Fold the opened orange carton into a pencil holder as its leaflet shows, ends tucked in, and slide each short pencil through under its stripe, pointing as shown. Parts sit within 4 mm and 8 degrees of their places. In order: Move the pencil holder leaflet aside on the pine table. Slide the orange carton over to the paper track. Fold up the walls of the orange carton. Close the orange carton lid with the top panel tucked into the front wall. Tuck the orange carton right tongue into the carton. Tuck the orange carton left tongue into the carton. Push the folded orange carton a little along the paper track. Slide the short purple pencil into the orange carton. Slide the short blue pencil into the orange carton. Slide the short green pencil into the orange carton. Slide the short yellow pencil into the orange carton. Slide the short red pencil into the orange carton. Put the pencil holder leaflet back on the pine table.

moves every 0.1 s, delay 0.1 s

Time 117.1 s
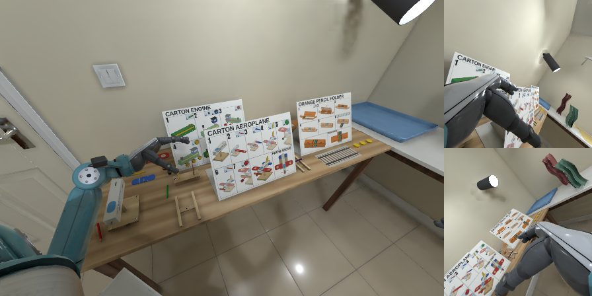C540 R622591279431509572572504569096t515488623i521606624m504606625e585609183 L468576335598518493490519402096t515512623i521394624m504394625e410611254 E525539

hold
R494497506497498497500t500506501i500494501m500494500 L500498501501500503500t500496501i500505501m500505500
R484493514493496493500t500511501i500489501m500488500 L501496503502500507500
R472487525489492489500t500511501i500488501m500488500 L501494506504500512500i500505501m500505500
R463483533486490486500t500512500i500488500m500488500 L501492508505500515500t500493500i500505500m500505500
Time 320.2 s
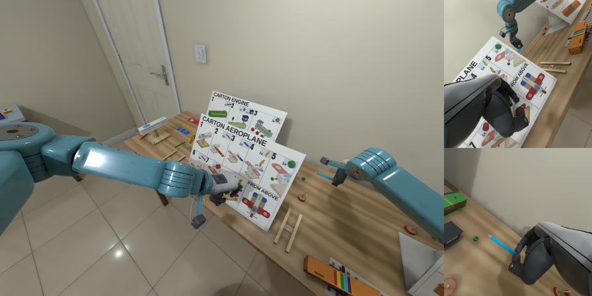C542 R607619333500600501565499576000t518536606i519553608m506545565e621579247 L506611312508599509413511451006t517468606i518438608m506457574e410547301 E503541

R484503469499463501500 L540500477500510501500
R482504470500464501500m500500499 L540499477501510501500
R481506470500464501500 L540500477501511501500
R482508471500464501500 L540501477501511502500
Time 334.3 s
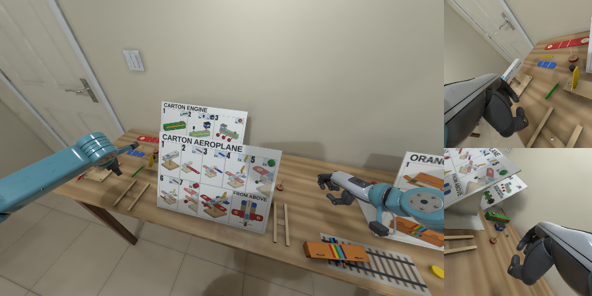C542 R585611318492597525469474591005t517533606i518562608m506543574e626517247 L396614345497600505584505445006t517468606i518438608m506457574e377569267 E503541

L488529520507486493500
L489526518507487494500
L491520514506490496500
L494512509504494498500
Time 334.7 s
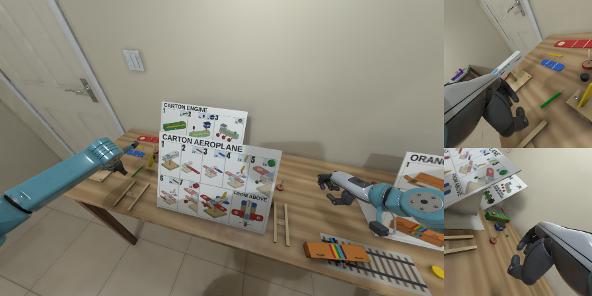C542 R585611318492597525469474591005t517533606i518562608m506543574e626517247 L392625353505599513593501462006t517468606i518438608m506457574e382575269 E503541

L497506505502497499500
L499502502501498499500
hold
hold
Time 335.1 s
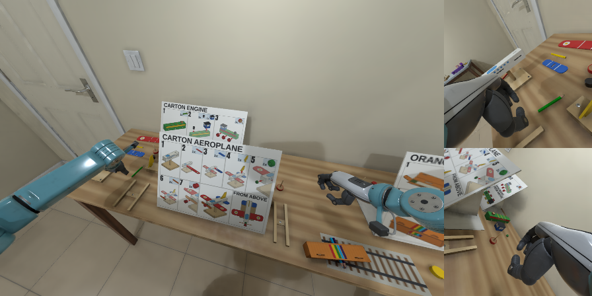C542 R585611318492597525469474591005t517533606i518562608m506543574e626517247 L390628355506598516594500467006t517468606i518438608m506457574e384577270 E503541

hold
L503506509500501500500
L505514517500502500500
L507522520500503500500
L505526516
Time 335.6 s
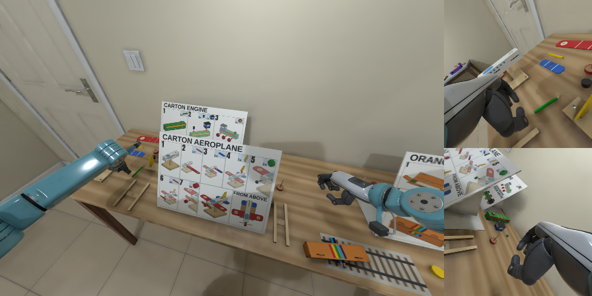C542 R585611318492597525469474591005t517533606i518562608m506543574e626517247 L392630358506598516594499466006t517468606i518438608m506457574e386578273 E503541

L503525510
L501522504
L500519500
L500516499
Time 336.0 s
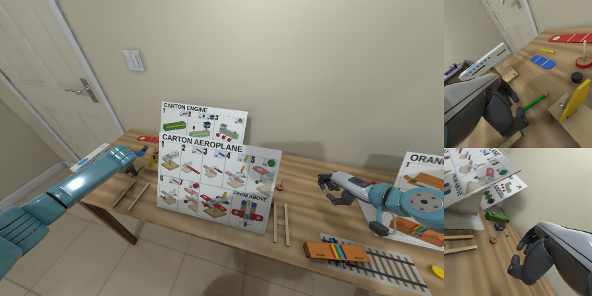C542 R585611318492597525469474591005t517533606i518562608m506543574e626517247 L393640363507599516593499464006t517468606i518438608m506457574e392582276 E503541

hold
L500503500500501500500
hold
hold
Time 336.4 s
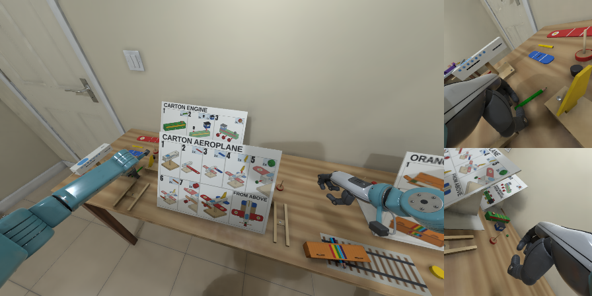C542 R585611318492597525469474591005t517533606i518562608m506543574e626517247 L393644363507598516593500464006t517468606i518438608m506457574e394584276 E503541

hold
Lt501496500i501505500
hold
Lt500496500i500505500
Li501505500
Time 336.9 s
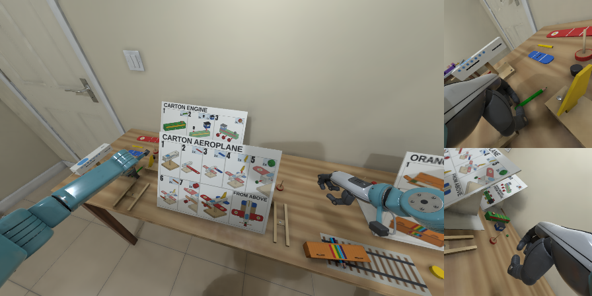C542 R585611318492597525469474591005t517533606i518562608m506543574e626517247 L393644363507598516593499463001t518465606i519441608m506457574e393584276 E503541

Li501505500
Lt500499500i501505499
Lt500502500i500501499
Lt501499498i500502498m500500499
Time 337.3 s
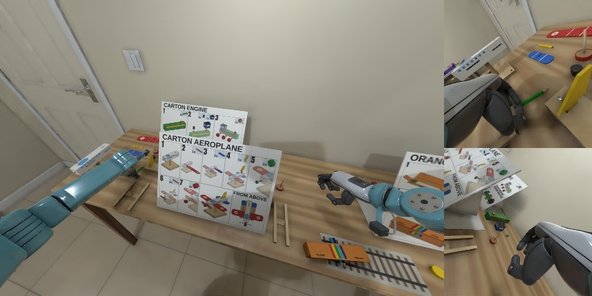C542 R585611318492597525469474591005t517533606i518562608m506543574e626517247 L393644363507598516593500463000t517464607i519446609m506457574e393584276 E503541

L500500500t501498498m500500497e498497501
L500497500t500496498i500503499
L500492500t500496499i500504499m500500497
L501488500t500495498i501504498m500500497
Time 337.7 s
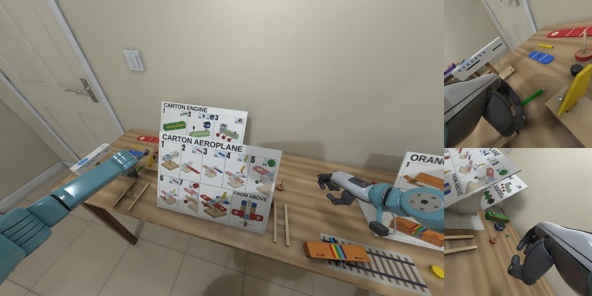C542 R585611318492597525469474591005t517533606i518562608m506543574e626517247 L393644363507598516593500463000t518464605i519447608m506457572e393583276 E503541

L500482500t501494498i501505497m500500497
L500476500i501506497m500500497
L500474500m500500497
L500477500t500495498i501505497m500500497
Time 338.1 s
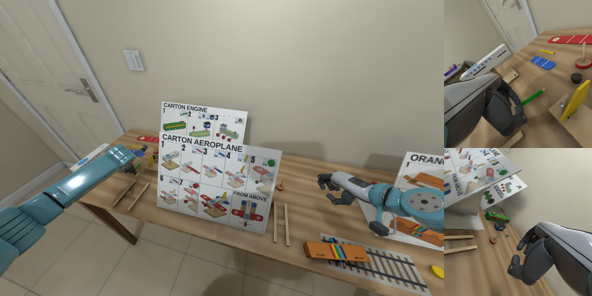C542 R585611318492597525469474591005t517533606i518562608m506543574e626517247 L393637363507598516593500463000t518463606i519447608m506457568e391581276 E503541

L500484500m500500497
L500491501m500500497
Lm500499498
hold
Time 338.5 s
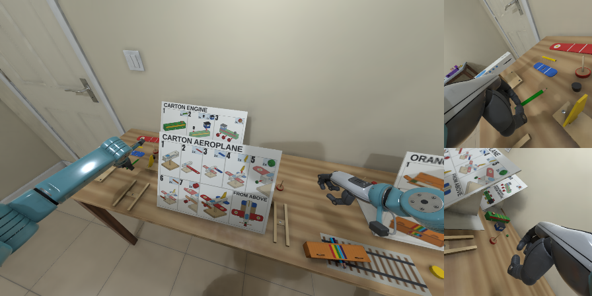C542 R585611318492597525469474591005t517533606i518562608m506543574e626517247 L393630363507598516593500463000t518463606i519447608m506456564e389578276 E503541

hold
L500493492499505502500
L500485483497512504500
L500477473495519506500
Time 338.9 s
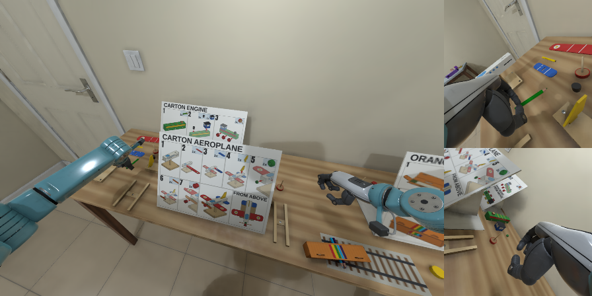C542 R585611318492597525469474591005t517533606i518562608m506543574e626517247 L393629362506599515592500461000t518463606i519447608m506456563e388578275 E503541

L502473468494524507500m500499499e468475472
L510472464494529507500t500494497i501506496
L519474463494532507500
L528481467496534505500
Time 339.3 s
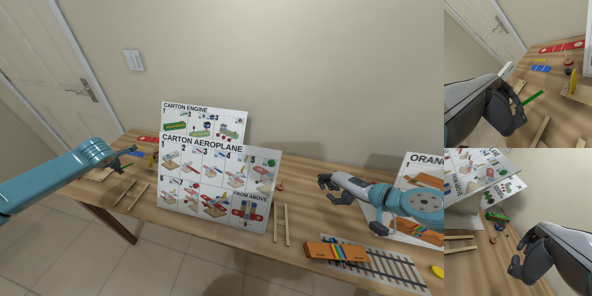C542 R585611318492597525469474591005t517533606i518562608m506543574e626517247 L394618349500600508574505433000t518463606i519447608m506455563e376569265 E503541

L534487474499535502500
L540492478500535500500
L546495479500535499500
L549497480500536499500
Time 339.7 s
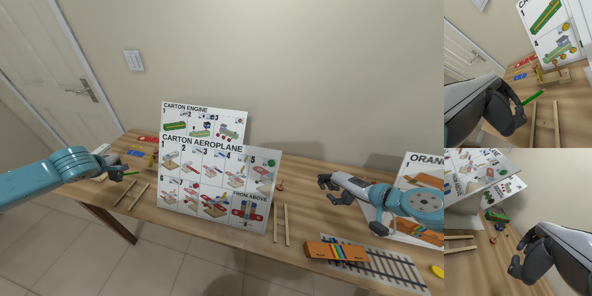C542 R585611318492597525469474591005t517533606i518562608m506543574e626517247 L408612337497600506534507406000t518463606i519447608m506455562e369560255 E503541

L550497480500536499500
L550497480500535499500
L550497481501535499500
L548497482501534499500
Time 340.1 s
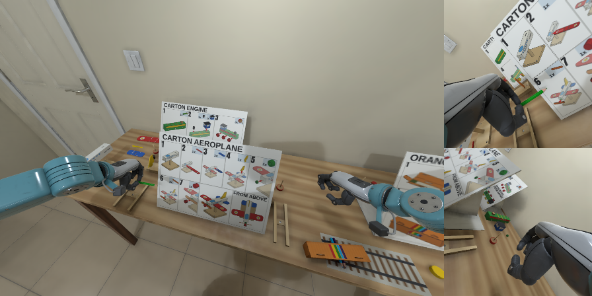C542 R585611318492597525469474591005t517533606i518562608m506543574e626517247 L428611328501600507484507402000t518463606i519447608m506455562e368559253 E503541

L544497484501531499500
L536498487500525499500
L527498490500519499500t500495498i501505497e504503510
L515499494500511499500t500497499i501503498m500500501
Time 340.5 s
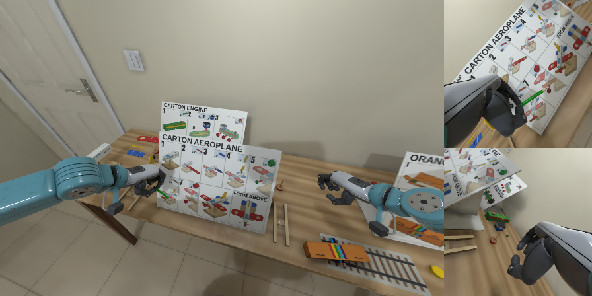C542 R585611318492597525469474591005t517533606i518562608m506543574e626517247 L446609321504600507444508418000t518463606i519447608m506455562e370562257 E503541

Lt500498499m500501502
L501500500m500501503
Lm500501503
hold
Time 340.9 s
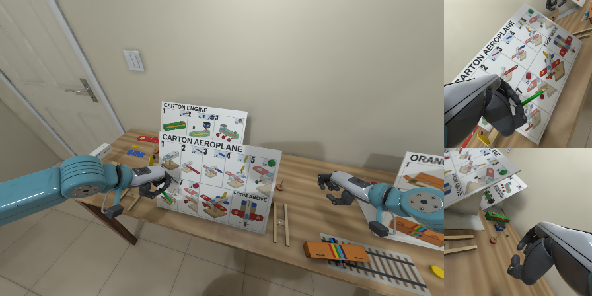C542 R585611318492597525469474591005t517533606i518562608m506543574e626517247 L450609320506600507436509424000t518463606i519447608m506455564e370562258 E503541

B499497500
B497490500
B493479501
B489468501
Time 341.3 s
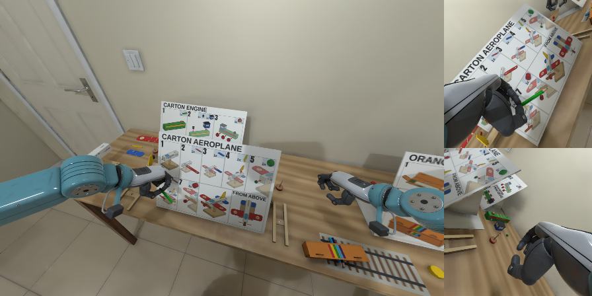C542 R586611318492597525469474591005t517533606i518562608m506543574e627517247 L450609320506600507436509424000t518463606i519447608m506456566e371562258 E503541

B486459501
B484451501
B482445501
B480441501
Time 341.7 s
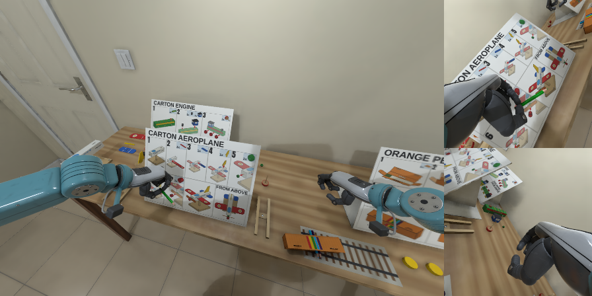C542 R585611318492597525469474591005t517533606i518562608m506543574e626517247 L450609320506600507436509424000t518463606i519447608m506456566e371562258 E503541

B479439501
B479439501
B480440501
B481444501
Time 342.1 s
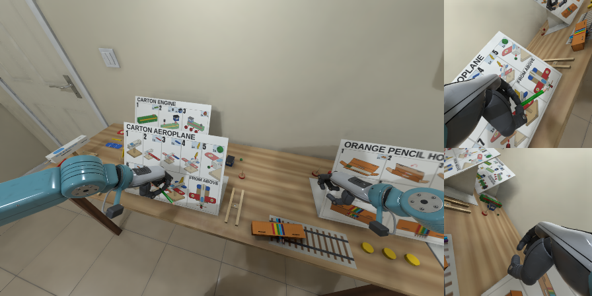C542 R585611318492597525469474591005t517533606i518562608m506543574e626517247 L450609320506600507436509424000t518463606i519447608m506456566e370562258 E503541

B483450501
B486457501
B489465501
B492475501
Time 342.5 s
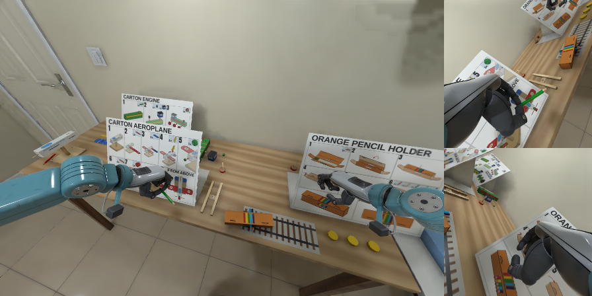C542 R585611318492597525469474591005t517533606i518562608m506543574e626517247 L450609320506600507436509424000t518463606i519447608m506456566e370562259 E503541

B495486500
hold
hold
hold
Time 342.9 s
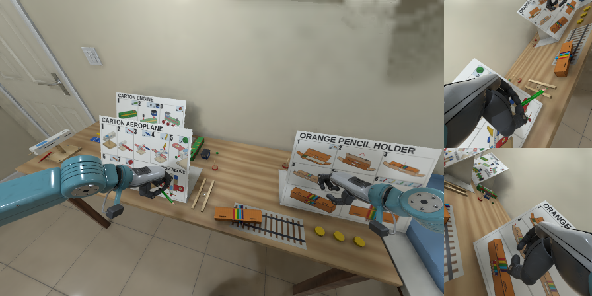C542 R585611318492597525469474591005t517533606i518562608m506543574e626517247 L450609320506600507436509424000t518463606i519447608m506456566e370562258 E503541

hold
hold
hold
hold
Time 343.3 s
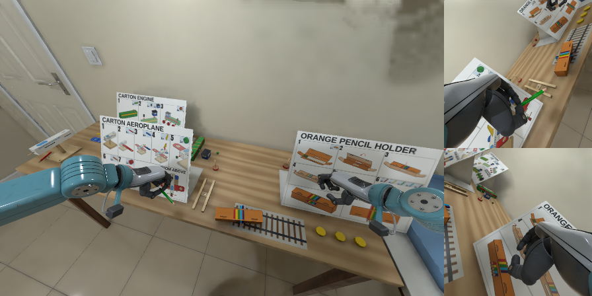C542 R585611318492597525469474591005t517533606i518562608m506543574e626517247 L450609320506600507436509424000t518463606i519447608m506456566e370562258 E503541

hold
R499499498500499501500
R498499496500498502500
R496498492500496504500e506505487
R493498488499494506500
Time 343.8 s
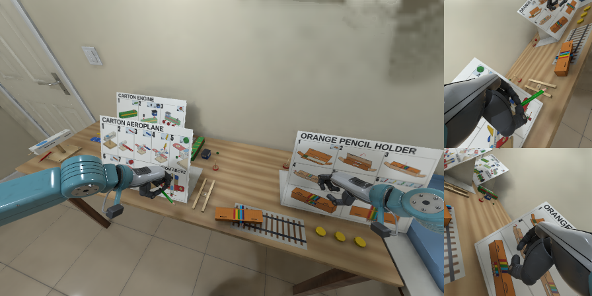C542 R585611317490596524468474591005t517533606i518562608m506543574e627517246 L450609320506600507436509424000t518463606i519447608m506456566e370562258 E503541

R489499484498493507500
R486500480497491507500e510517476
R483502477497489507500e510523475
R479506474496487506500
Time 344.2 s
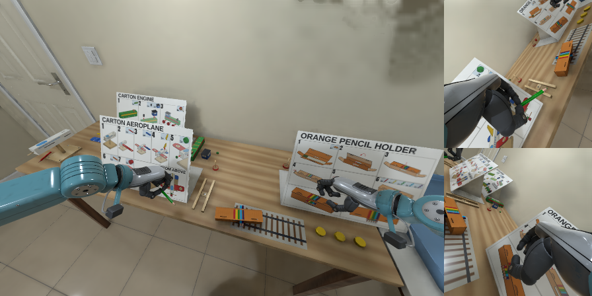C542 R580610311479596521461472588005t517533606i518562608m506543574e631523237 L450609320506600507436509424000t518463606i519447608m506456566e370562258 E503541

R475510474495486505500e509539476
R472514476495485502500e507544482
R471516480496485499500e503546489
R471517485497486496500e499547495
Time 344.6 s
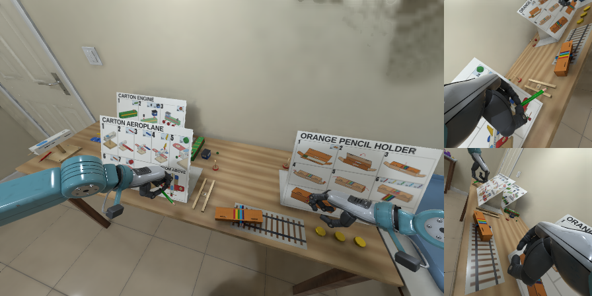C542 R570614300469595510447474581005t517533606i518562608m506543574e634537228 L450609320506600507436509424000t518463606i519447608m506456566e370562258 E503541

R471516491498487494500e496548503
R472514500500489491500e493545512
R475512506503491489500e490541517
R478508512505494488500e488535522
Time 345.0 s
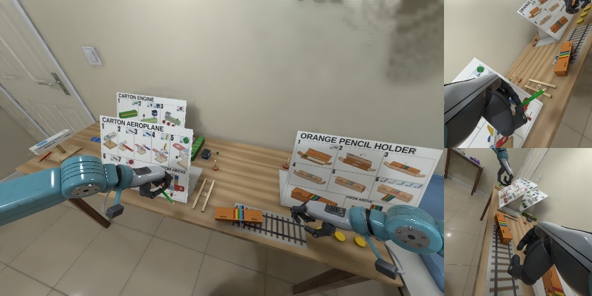C542 R558621295476597502431482570005t517533606i518562608m506543574e633557228 L450609320506600507436509424000t518463606i519447608m506456566e370562258 E503541

R480504516506496488500e488529524
R482499519508498489500e487523525
R485497519508500490500e488518523
R488495517507501492500e490513520
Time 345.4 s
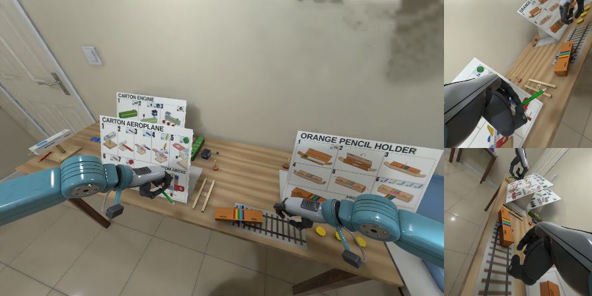C542 R550623302492599509424489563005t517533606i518562608m506543574e628570238 L450609320506600507436509424000t518463606i519447608m506456566e370562258 E503541

R491495513506501495500e492509515
R494496508504500497500e495505509
hold
hold
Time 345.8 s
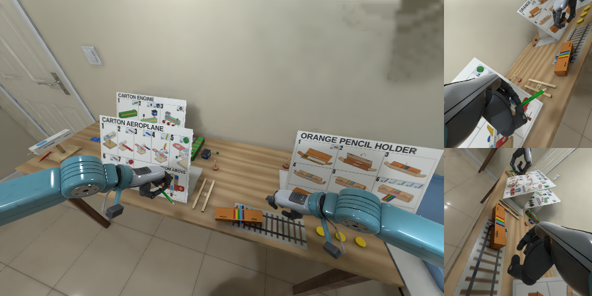C542 R546621308501599517423490563005t517533606i518562608m506543574e624574244 L450609320506600507436509424000t518463606i519447608m506456566e370562258 E503541

hold
L512502500500504500500
L526503500499507501500
L540505500499511502500
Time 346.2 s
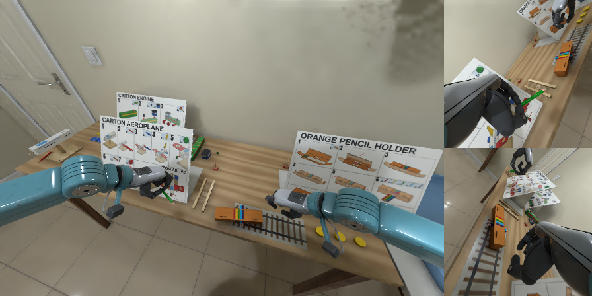C542 R546621308501599517423490563005t517533606i518562608m506543574e624574245 L451609320506600507435509425000t518463606i519447608m506456566e371563259 E503541

L549506500499514502500
L556506500499516502500
L560507500499517502500
L561507500499517502500
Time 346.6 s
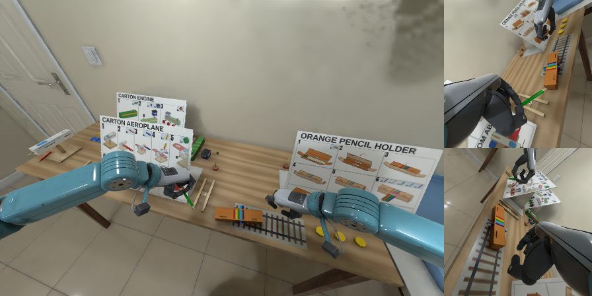C542 R546621308501599517423490563005t517533606i518562608m506543574e624574245 L471612320504600504422506438000t518463606i519447608m506456566e384573273 E503541

L561508500499517502500
L560509502499518502500t500497499i500504498e552506533
L556511505498519502500t501496498i501505497m500500499
L547515511497518501500m500499498
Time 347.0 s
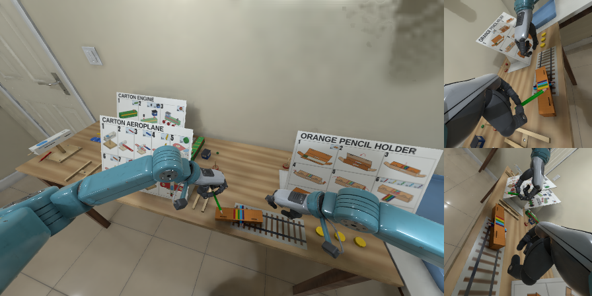C542 R546621308501599517423490563005t517533606i518562608m506543574e624574245 L496615319501600501408502460000t518463606i519447608m506456566e405579288 E503541

L536519516495516500500t501495497i501506496
L524522522494515499500t500494497m500499498
L516525525492514499500
L510527528492513498500
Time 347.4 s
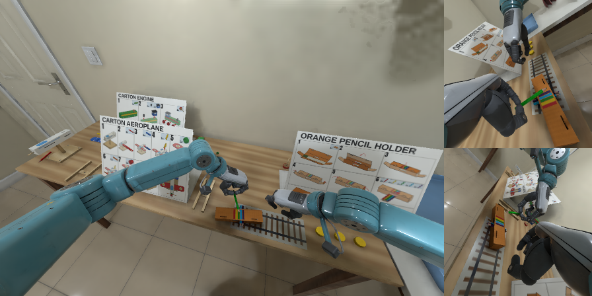C542 R546621308501599517423490563005t517533606i518562608m506543574e624574245 L512623325499600494401498484000t518463606i519447608m506455564e424579296 E503541

L507527529493513498500
L504523525494511499500
L503518518496508500500
L501511511498505500500
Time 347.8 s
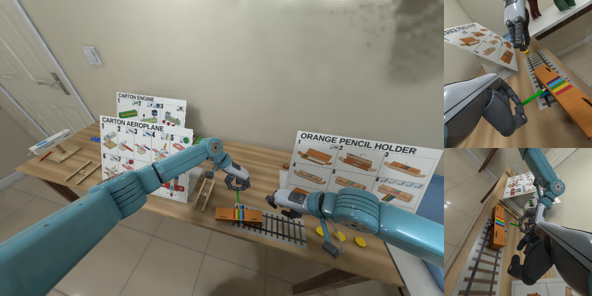C542 R546621308501599517423490563005t517533606i518562608m506543574e624574245 L516633336499598482400500502000t518463606i519447608m506455563e442578298 E503541

L500506506
L499503503500501500500
hold
L500500501
